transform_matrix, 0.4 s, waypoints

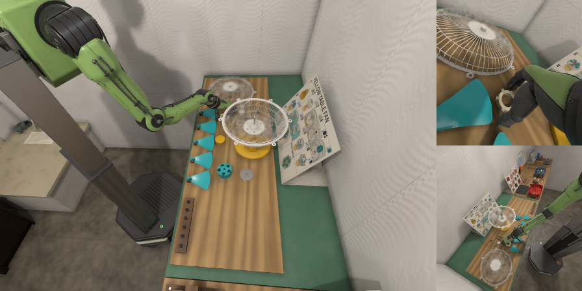R 508 -303 25, 0 0 -100, 93 -36 0, 74, tips 15 2 125, 23 91 126, 6 91 125, -10 40 66. Base. Camera -152 -857 887, 44 42 -79, 62 -78 -7
matrix: 0.357 0.934 0.000 0.508 0.934 -0.357 -0.001 -0.303 -0.001 0.000 -1.000 0.025; gripper: 0.074; thumb: 0.015 0.002 0.125; index: 0.023 0.091 0.126; middle: 0.006 0.091 0.125; ring: -0.010 0.040 0.066
base: 0.000 0.000 0.000

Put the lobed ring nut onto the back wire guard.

matrix: 0.358 0.934 -0.001 0.508 0.934 -0.358 0.000 -0.303 0.000 -0.001 -1.000 0.025; gripper: 0.064; thumb: 0.015 0.008 0.125; index: 0.023 0.086 0.126; middle: 0.006 0.084 0.125; ring: -0.010 0.041 0.065
